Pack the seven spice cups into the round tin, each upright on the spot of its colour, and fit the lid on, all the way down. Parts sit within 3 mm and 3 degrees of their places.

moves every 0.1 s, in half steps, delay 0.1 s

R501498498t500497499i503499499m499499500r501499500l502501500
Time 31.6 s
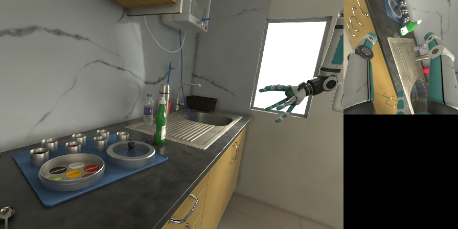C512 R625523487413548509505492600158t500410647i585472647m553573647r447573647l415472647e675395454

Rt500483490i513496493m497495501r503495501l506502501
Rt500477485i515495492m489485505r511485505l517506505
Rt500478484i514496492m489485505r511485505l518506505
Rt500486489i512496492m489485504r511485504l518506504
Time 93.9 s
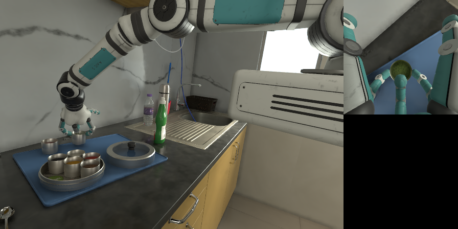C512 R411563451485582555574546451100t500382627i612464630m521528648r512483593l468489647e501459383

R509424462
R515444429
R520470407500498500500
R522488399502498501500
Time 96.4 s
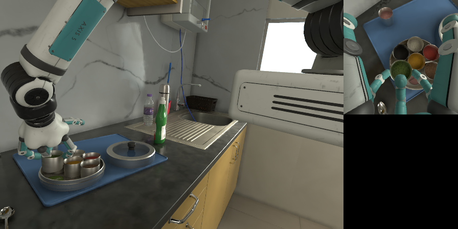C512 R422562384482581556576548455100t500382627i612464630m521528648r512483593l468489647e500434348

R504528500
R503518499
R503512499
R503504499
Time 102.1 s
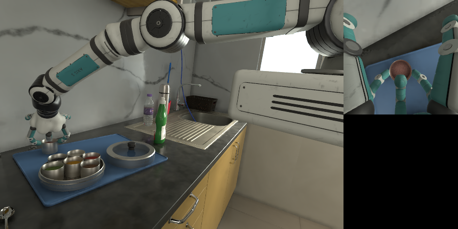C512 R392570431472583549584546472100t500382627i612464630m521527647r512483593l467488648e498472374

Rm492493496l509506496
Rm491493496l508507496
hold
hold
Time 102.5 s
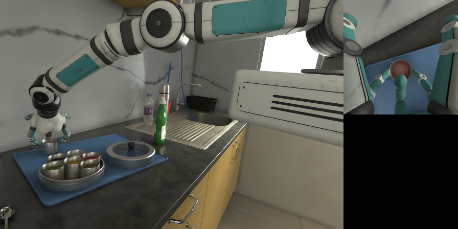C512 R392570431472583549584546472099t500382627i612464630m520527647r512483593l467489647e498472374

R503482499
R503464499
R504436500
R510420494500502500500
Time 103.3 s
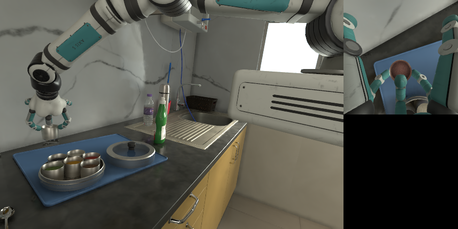C512 R398552424473582550583546469099t500382627i612464630m520527647r512483593l467490647e499443369

R573496423501512498500
R572498420501512498500
R572500420500514500500
R571500422500514500500
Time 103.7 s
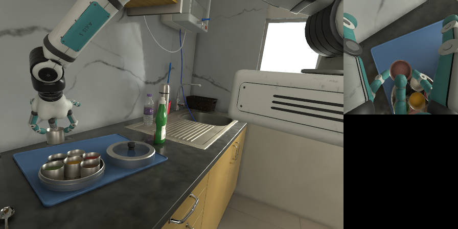C512 R413551407477581553580547463099t500382627i612464630m520527647r512483593l467490647e503430360

R571498422501512498500
R571498422501510498500
R568498428500508500500
R563500434500506500500
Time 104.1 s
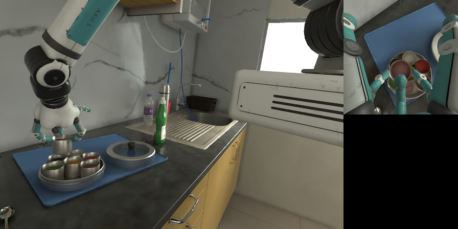C512 R427551391481581556577548457099t500382627i612464630m520527647r512483593l467490647e506421351

R550506445
R537514461
R522518480
R508516493
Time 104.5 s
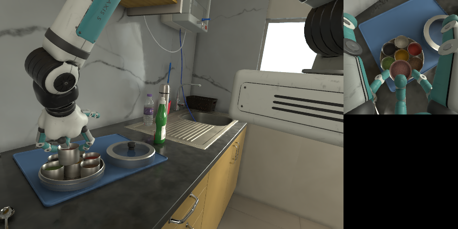C512 R437553380482581556576548455099t500382627i612464630m520527647r512483593l467490647e507419346

R503510499
hold
hold
R502498501
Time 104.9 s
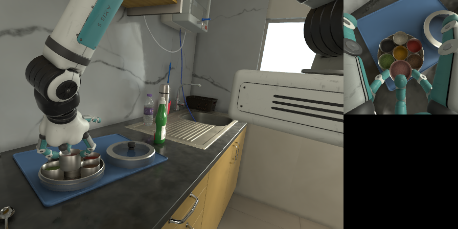C512 R437555380482581556576547455099t500382627i612464630m520527647r512483593l467490647e506421346

hold
hold
R504510502
R504526502
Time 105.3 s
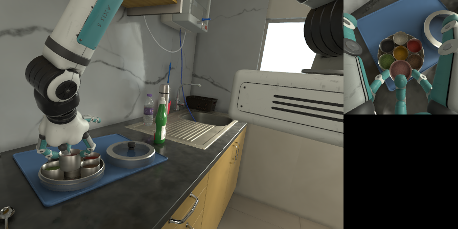C512 R437556380482581556576547455099t500382627i612464630m520527647r512483593l467490647e506421347

R504538502
R502540501
R504536500
R504528500
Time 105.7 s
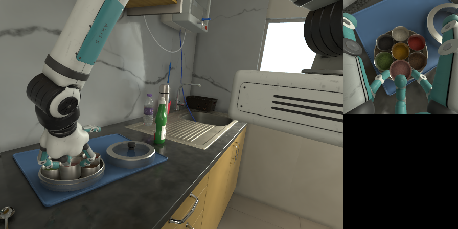C512 R437565380483581556576547455099t500382627i612464630m520527647r512483593l467490647e503428347

R503518499
R503512499
R503506499
hold
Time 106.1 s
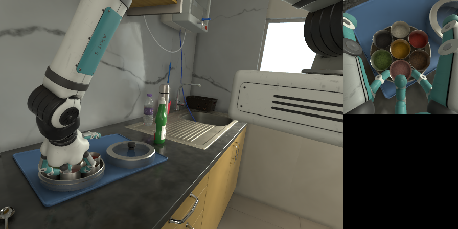C512 R437569380482581556576547455099t500382627i612464630m520527647r512483593l467490647e501431347

hold
Rm504505500l495498500
Rl494498500
Rm503504499l494498500
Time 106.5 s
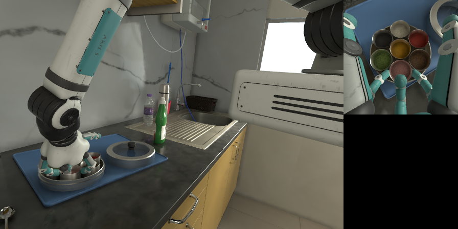C512 R437569380482581556576547455102t500382627i612464630m522530647r512483593l464489647e501431347

Rm503505500
Rm501502500l499499500
hold
Rl501500499
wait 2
R504482497
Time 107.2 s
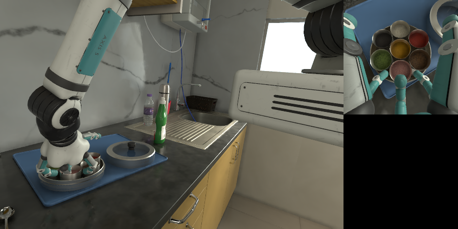C512 R437569380482581556576547455104t500382627i612464630m524533647r512483593l462488647e501431347

R505464498
R512442507
R524434522
R538450552498502499500
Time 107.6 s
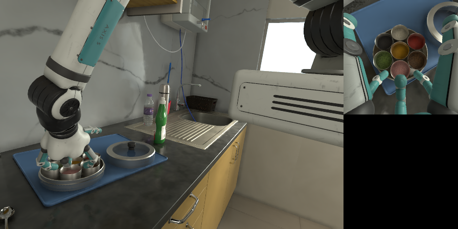C512 R438560381482581556576548455104t500382627i612464630m524533647r512483593l462488646e506422348

R549478578
R552494594496502498500
R552496594496504500500
R554496594496504500500
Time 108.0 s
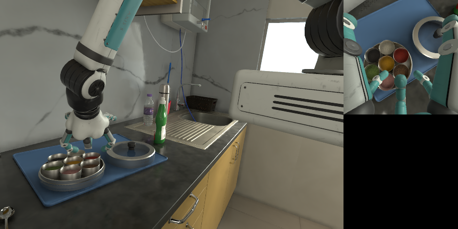C512 R448556398484582554576546453104t500382627i612464630m524533647r512483593l462488646e511416359

R555498593496502498500
R555498593496502498500
R553498592496502498500
R551498588498502499500
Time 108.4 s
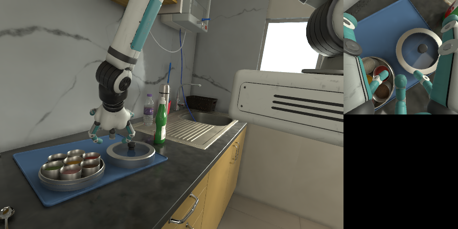C512 R459556418485584552575543450104t500382627i612464630m524533647r512483593l462488646e516413372

R545498581
R537504563500502500500
R527510544
R515514524500500500500
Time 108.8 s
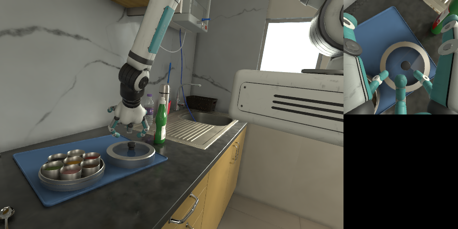C512 R468557434486585551575543449104t500382627i612464630m524533647r512483593l462488646e519414381

R507512508
R503508499
R503504499
R503500499
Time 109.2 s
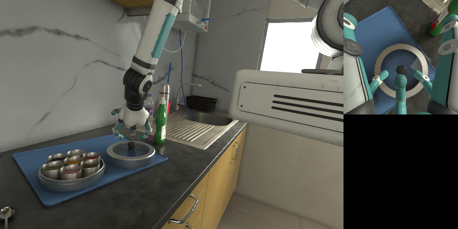C512 R468559435486585551575542449104t500382627i612464630m524533647r512483593l462488646e518415382

hold
hold
R506506501
R507518504
R505528503
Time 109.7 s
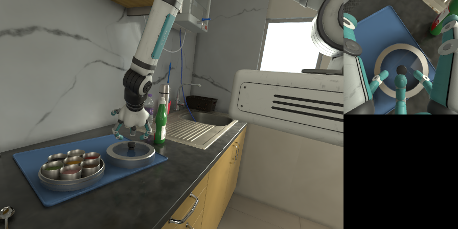C512 R469561436486585551575543449104t500382627i612464630m524533647r512483593l462488646e518417383

R504530502
R503524499
R504514500
R503506499
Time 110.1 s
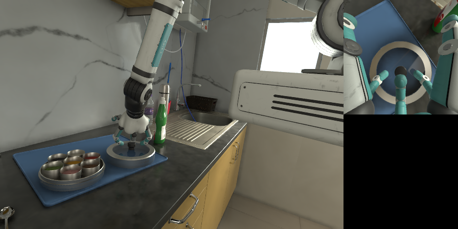C512 R469567436487585551575542449104t500382627i612464630m524533647r512483593l462488646e515421384

hold
hold
hold
Rm496495502l506502502
hold
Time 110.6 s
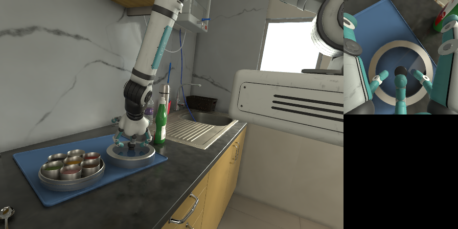C512 R469567436486585551575543449104t500382627i612464630m524533647r512483593l462488647e515421384

Rm496495502l506502502
Rm495494501l507502501
Rm495493500l508503500
Rm494492499l509503499
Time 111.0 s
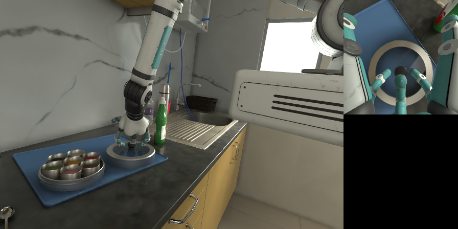C512 R469567436486585551575543449098t500382627i612464630m518526649r512483593l471490649e515421384

Rm494491498l510503498
Rm495493498
hold
Rm497496498l504502498
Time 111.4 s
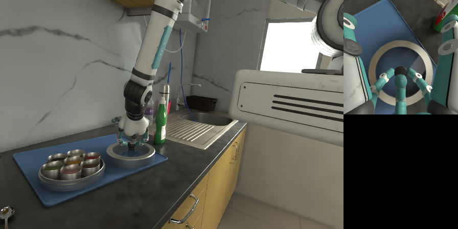C512 R469567436486585551575543449092t500382627i612464630m513518647r512483593l479493647e515421384

Rm496495497l506503497
Rm494493496l508504496
R504494502m493492495l510504495
R504482500m492491495l511505495
R503466499m491490494l512505494
R501442498
R498422495
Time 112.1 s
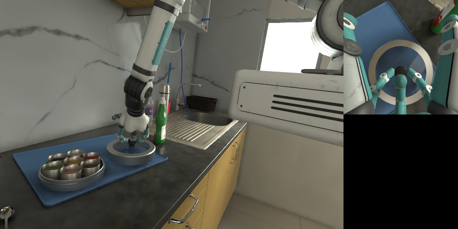C512 R469561436486585551575543449091t500382627i612464630m513517647r512483593l480492647e518416382

R481424476
R461440454500498500500
R444466436
R437486428500498500500
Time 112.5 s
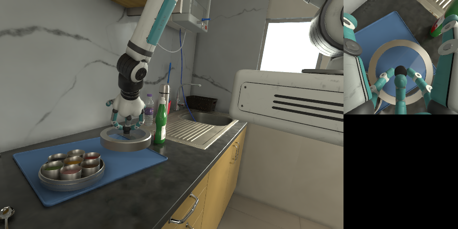C512 R461548427486585551575543450091t500382627i612464630m513517647r512483593l480492647e520409374

R434498424500498500500
R436498425499496502500
R436498425
R438496426500498500500
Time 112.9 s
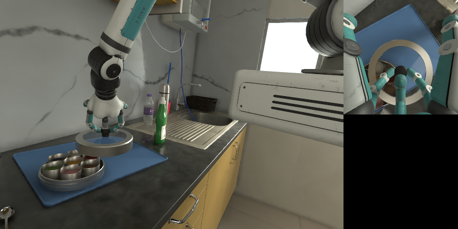C512 R446548411485585551576543451091t500382627i612464630m513517647r512483593l480492647e514412365

R440498430500498500500
R445498437
R458504451
R470508466
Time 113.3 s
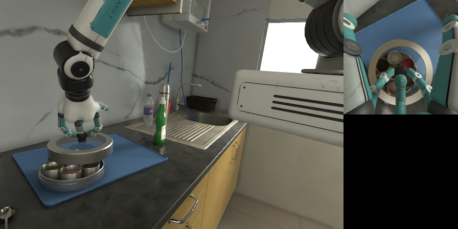C512 R434549397485585551577543452091t500382627i612464630m513517647r512483593l480492647e509417357

R487512482
R497510494
R503508499
hold
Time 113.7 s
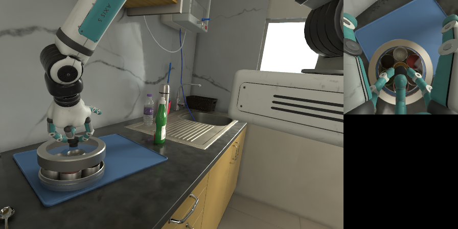C512 R432552395484585551577543452091t500382627i612464630m513517647r512483593l480492647e507420356

R504498500
hold
hold
hold
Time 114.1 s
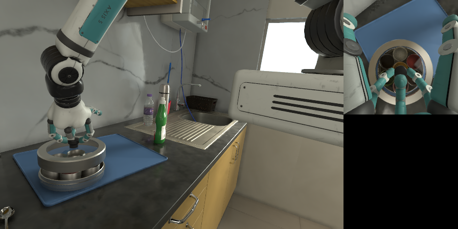C512 R432552395484585551577543452091t500382627i612464630m513517647r512483593l480492647e507420356

R502510501496500500500
R502522501492500498500
R502526501
R503522499
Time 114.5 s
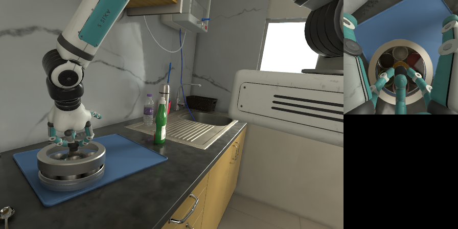C512 R432556395485587547577540450091t500382627i612464630m513517647r512483593l480492647e506423358

R504518500
R504514500
R503512499
R503510499
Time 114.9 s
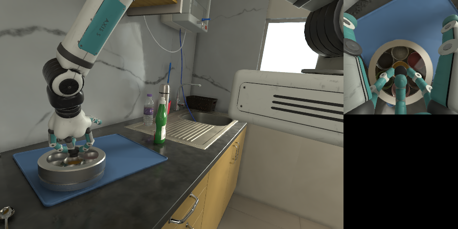C512 R432560395485587548577540450091t500382627i612464630m513517647r512483593l480492647e504426358

hold
hold
hold
Rm504505499l494498499
hold
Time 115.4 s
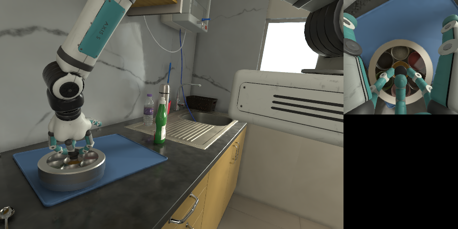C512 R432561395485587548577540450091t500382627i612464630m514517647r512483593l479492647e504426358

Rm504505499l494498499
Rm504505499l494498499
R503500499m504507500l492498500
Rm505508501l491498501
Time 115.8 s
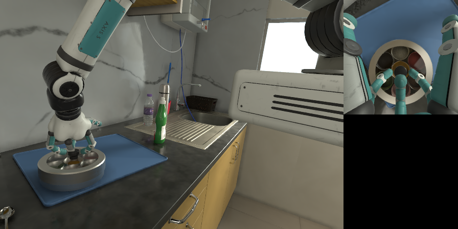C512 R432561395485587548577540450097t500382627i612464630m518524645r512483593l472490645e504426358

Rm505509501l490498501
Rm506509501l490497501
Rm506509500l490497500
Rm506508500l490497500
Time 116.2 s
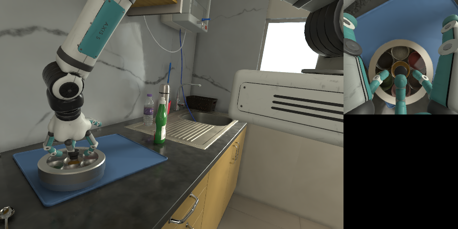C512 R432561395485587548577540450105t500382627i612464630m525534647r512483593l460487647e504426358

hold
Rl496499500
R504494502
R504484502
